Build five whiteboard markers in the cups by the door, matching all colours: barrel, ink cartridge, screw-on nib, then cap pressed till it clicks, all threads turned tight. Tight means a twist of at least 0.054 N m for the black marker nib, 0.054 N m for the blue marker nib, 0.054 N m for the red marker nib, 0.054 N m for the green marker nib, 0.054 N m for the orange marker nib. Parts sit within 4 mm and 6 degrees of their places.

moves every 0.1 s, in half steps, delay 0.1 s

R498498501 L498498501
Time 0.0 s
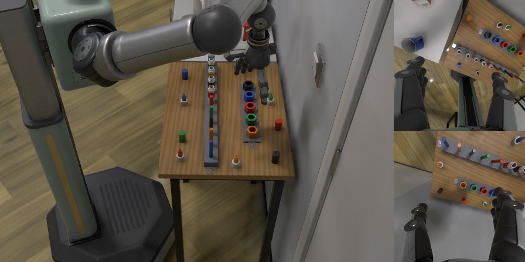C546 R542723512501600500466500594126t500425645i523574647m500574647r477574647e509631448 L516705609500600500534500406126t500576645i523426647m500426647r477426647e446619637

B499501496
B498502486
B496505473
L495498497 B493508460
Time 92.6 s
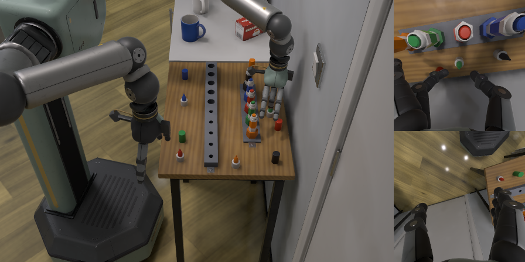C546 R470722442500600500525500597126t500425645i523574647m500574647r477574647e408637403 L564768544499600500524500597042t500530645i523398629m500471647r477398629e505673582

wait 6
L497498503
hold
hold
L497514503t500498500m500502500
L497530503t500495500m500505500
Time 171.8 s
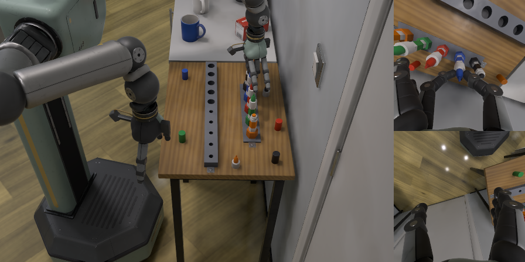C546 R470722442500600500525500597126t500425645i523574647m500574647r477574647e408637403 L546754563500600499493501600010t500515644i523408637m500487646r477409639e500650614

L499498503500616500500i500507504
L499498503500618500500i500507504e502502493
L498498501500616500500e503510497
L498500501500618500500i500506503
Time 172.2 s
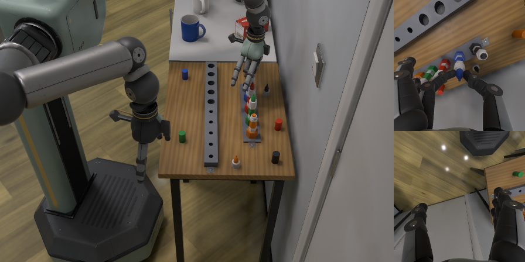C546 R470722442500600500525500597126t500425645i523574647m500574647r477574647e408637403 L546754563499600500573501569010t500515644i523416642m500487646r477412641e500650613

L498498501500616500500i500505503e502502493
L498498501500616500500e503508497
L499500503500616500500e503508497
L498498501498618501500e503508497
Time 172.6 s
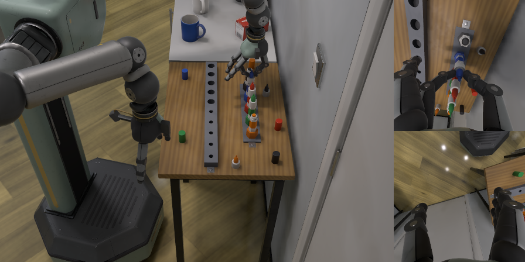C546 R470722442501600500525500597126t500425645i523574647m500574647r477574647e408637403 L546754563499600501599501488010t500515644i523421645m500487646r477411640e500650613

L498498501498616501500
L498498501500616500500e501500496
L498498501500616500500
L498498501500618500500e502506499
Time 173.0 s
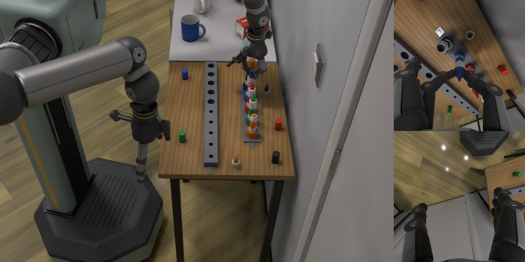C546 R470722442500600500525500597126t500425645i523574647m500574647r477574647e408637403 L546754563500600501554501416010t500515644i523421645m500487646r477411640e500650612

L498498501498616501500
L499500503498618501500e500500500
L498498501499616498500
L496498501500616500500
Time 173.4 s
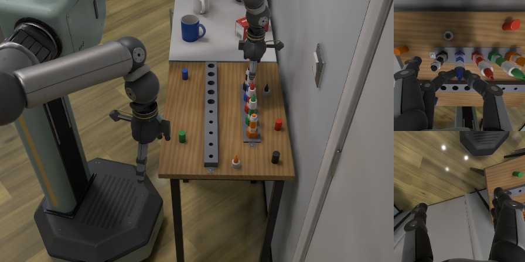C546 R470722442500600500525500597126t500425645i523574647m500574647r477574647e408637403 L547754563500600500469501405010t500515644i523422645m500487646r477411640e500649613

L496498501500608500500
L498498501498570501500
L498498501498526501500
hold
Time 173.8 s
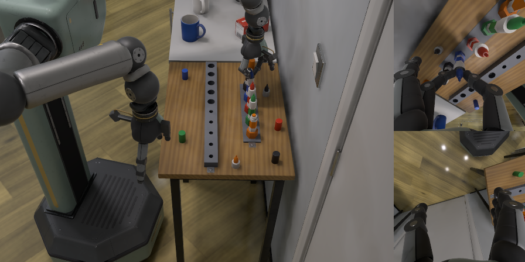C546 R470722441500600500525500597126t500425645i523574647m500574647r477574647e408637403 L546754563501600500419501441010t500515644i523422645m500487646r477411640e499646611

hold
hold
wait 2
L496498501
hold
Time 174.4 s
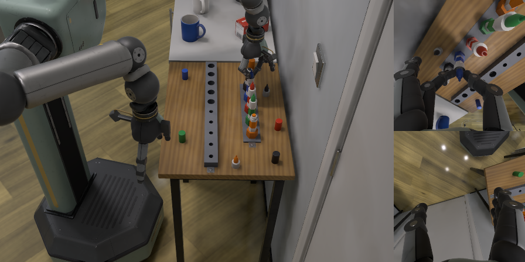C546 R470722442500600500525500597126t500425645i523574647m500574647r477574647e408637403 L546754563501600500419500441010t500515644i523422645m500487646r477411640e499646612

hold
L498498501500502500500t500491497i500501500m500513495
L498498501500504500500t500497499i500501500m500504499
L498498501500504500500t500501500i500499500m500499500
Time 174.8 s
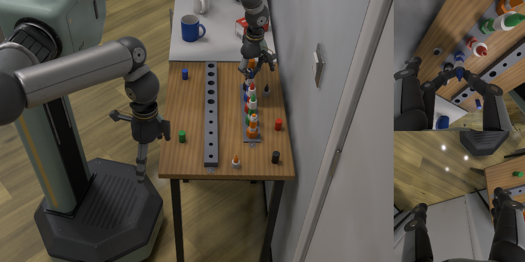C546 R470722442500600500525500597126t500425645i523574647m500574647r477574647e408637403 L546754563501600500419501442011t500515645i523422645m500487646r477411640e499646611

L496500501500504500500i500499500
L496500501500504500500t500501500m500499500
L498498501500496500500t500501500
L498498501500456500500t500503500m500498500
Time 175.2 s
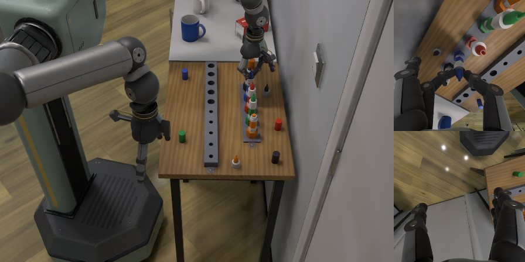C546 R470722442500600500525500597126t500425645i523574647m500574647r477574647e408637403 L546754563501600500417501444014t500517645i523421645m500485647r477411640e499646611

L498498501500414500500t500505500m500496500e508532510
L499500503500394500500t500504500
L499500504500390500500t500502500i500492496r500495497
L499498503500392500500t500501500i500486492m500498500r500494496
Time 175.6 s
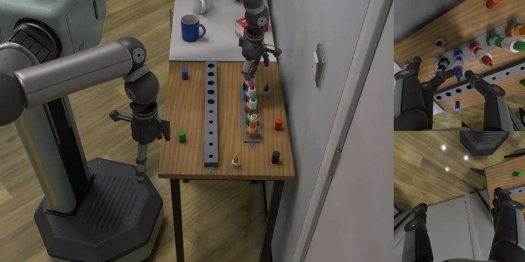C546 R470722442500600500525500597126t500425645i523574647m500574647r477574647e408637403 L546754563500600500466500406021t500521645i523421645m500482647r477411640e500652614

L498498501502390499500i500483489r500489491
L498498501502392499500i500485489r500491493
L498498501499390498500i500489492r500491493e504520501
L498498501499390498500i500492494
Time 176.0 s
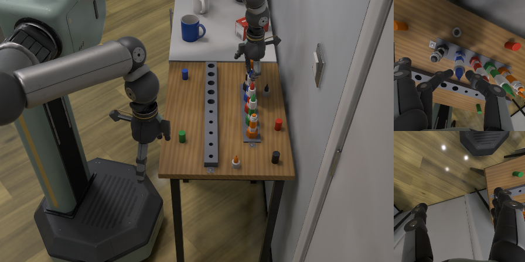C546 R470722442501600500525500597126t500425645i523574647m500574647r477574647e408637403 L546754563500600501547501412023t500521645i523404634m500480647r477402633e501657616

L498498501500392500500e503506495
L499500503500392500500r500498498e501494491
L500498500500390500500
L496498501500390500500e502502493
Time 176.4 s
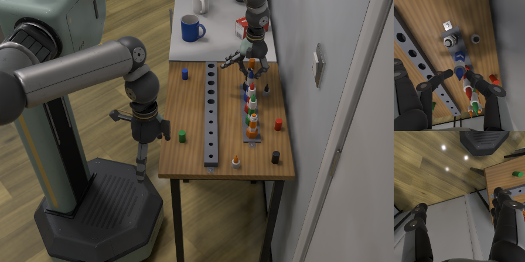C546 R470722442500600500525500597126t500425645i523574647m500574647r477574647e408637403 L546754563500600500596500474023t500521645i523398629m500480647r477399631e501658616

L497500503500388500500r500497497
L498498501500390500500e502500493
L499500503500392500500e502498493
L500496500500390500500e502498493
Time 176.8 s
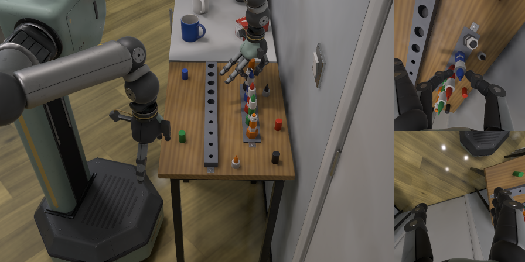C546 R470722442500600500525500597126t500425645i523574647m500574647r477574647e408637403 L546754563499600500584501554023t500521645i523398629m500480647r477399631e501657616

L496498501500390500500e501502497
L496498501500390500500
L499498503500390500500e501502497
L499500503500390500500
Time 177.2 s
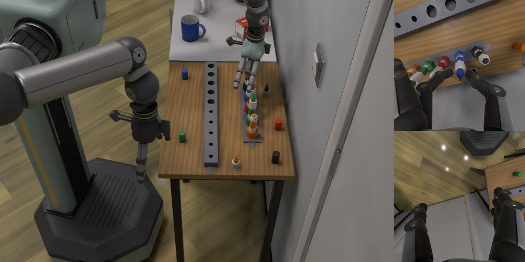C546 R470722442500600500525500597126t500425645i523574647m500574647r477574647e408637403 L546754563499600499518501598023t500521645i523398629m500480647r477400631e501658617

L498498501502390499500e501498496
L496500501500390500500e501500496
L498496501500390500500e501498496
L498498501500392500500e501502497
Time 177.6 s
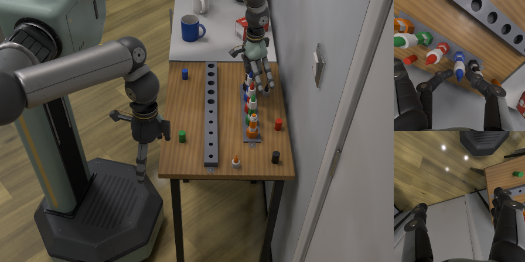C546 R470722442500600500525500597126t500425645i523574647m500574647r477574647e408637403 L546754563500600499440501580023t500521645i523398629m500480647r477400631e501658617

L498498501500390500500e503504495
L496500501500392500500e502500493
L498498501502398499500
L498498501501436497500
